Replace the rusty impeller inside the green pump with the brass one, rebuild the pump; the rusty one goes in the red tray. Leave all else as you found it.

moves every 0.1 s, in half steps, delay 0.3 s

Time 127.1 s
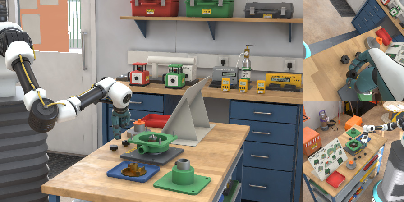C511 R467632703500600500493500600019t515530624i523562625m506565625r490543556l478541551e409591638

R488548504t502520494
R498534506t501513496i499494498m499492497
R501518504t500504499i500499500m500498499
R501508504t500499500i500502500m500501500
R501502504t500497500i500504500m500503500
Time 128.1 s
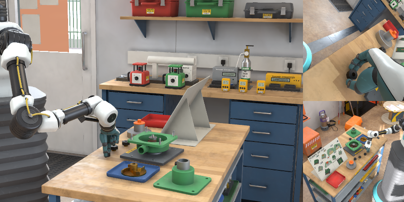C511 R457649702500600500501500600028t515525624i524567625m507569625r490543556l478541551e393598637

Rr500500502l501499504
Rl500500502
Rr500500502l500500502
Rr500500502
Rr500500502
Rr500500502
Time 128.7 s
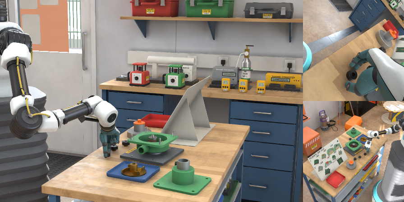C511 R457649702500600500501500600038t515521624i524573625m507573626r490541563l479539559e393598637

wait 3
R501502509
hold
R502502507
hold
hold
R500498506
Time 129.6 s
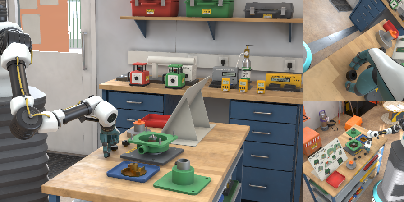C511 R457649702500600500501500600038t515521624i524573625m507573626r490541566l479539560e393598638

R502480507
R504460506499502502500t500495500i500505500m500504500
R523440508500512500500
R543430510500524500500m500504500
R559434514500532500500
R567444514500536500500
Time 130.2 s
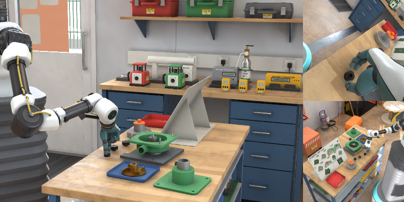C511 R457645702500600499502501600039t515520624i524574625m507574626r490541566l479539560e395596635

R569454513500538500500
R568456511500538500500
R568456511500538500500
R568460511500538500500
R570472511498538499500
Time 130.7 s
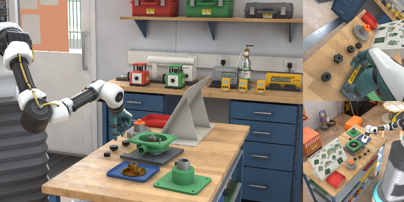C511 R471629703500600500529500596047t514516624i524578625m507578626r490541566l479539560e404591634

R568484512498538499500
R568494511498538499500
R567500508498538499500
R567504508498536499500
R561504508498534499500
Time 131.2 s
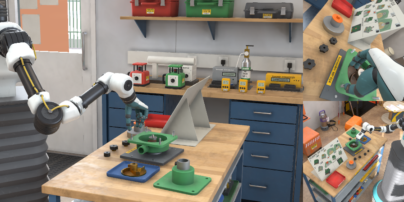C511 R488620705499600500559500581047t514516624i524578625m507578626r490541566l479539560e412597648

R548504508498526499500
R532504507499518497500
R517502506
hold
R501500504500500500500
